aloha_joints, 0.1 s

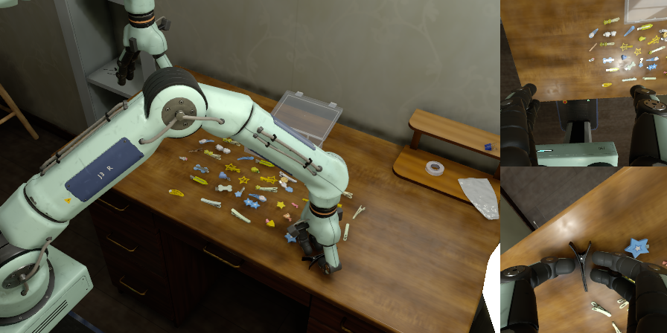R joints 15 44 -40 82 2 54 -121, 536 -638 4, 3 -2 -100, 58 81 0, 23, tips 0 -24 158, 15 21 160, -15 21 160. L joints -45 51 -18 60 -32 97 93, 605 -108 266, 0 0 -100, 0 -100 0, 152, tips 0 92 177, 15 -91 178, -15 -91 178. Torso joints 417. Camera -187 -892 997, 62 39 -68, 53 -85 0
[-0.791, 0.896, -0.318, 1.050, -0.563, 1.694, 1.631, 1.00, 0.000, 0.092, 0.177, 0.015, -0.091, 0.178, -0.015, -0.091, 0.178, 0.261, 0.767, -0.695, 1.433, 0.042, 0.938, -2.115, 0.15, 0.000, -0.024, 0.158, 0.015, 0.021, 0.160, -0.015, 0.021, 0.160, 0.417]

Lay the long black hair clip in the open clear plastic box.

[-0.791, 0.897, -0.318, 1.049, -0.563, 1.695, 1.631, 1.00, 0.000, 0.092, 0.177, 0.015, -0.091, 0.178, -0.015, -0.091, 0.178, 0.265, 0.772, -0.692, 1.434, 0.046, 0.931, -2.114, 0.15, 0.000, -0.024, 0.158, 0.015, 0.022, 0.160, -0.015, 0.022, 0.160, 0.417]
